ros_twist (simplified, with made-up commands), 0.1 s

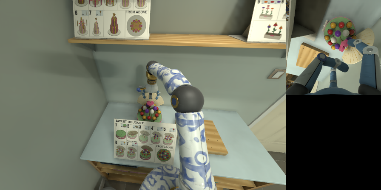R 580 176 1122, -1 1 -100, 100 0 -1, 70, tips 0 28 102, 43 25 147, -44 25 146. Base. Camera 25 162 1628, 76 10 -64, 12 -99 0

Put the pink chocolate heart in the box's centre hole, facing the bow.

twist: {linear: {x: -0.157, y: 0.005, z: 0.041}, angular: {x: 0.00, y: 0.00, z: 0.00}}
gripper: {position: 0.070}
thumb: {thumb_x: 0.000, thumb_y: 0.000, thumb_z: 0.000}
index: {index_x: 0.000, index_y: 0.000, index_z: 0.000}
middle: {middle_x: 0.000, middle_y: 0.000, middle_z: 0.000}
cmd_vel: {linear: {x: 0.000, y: 0.000}, angular: {z: 0.00}}
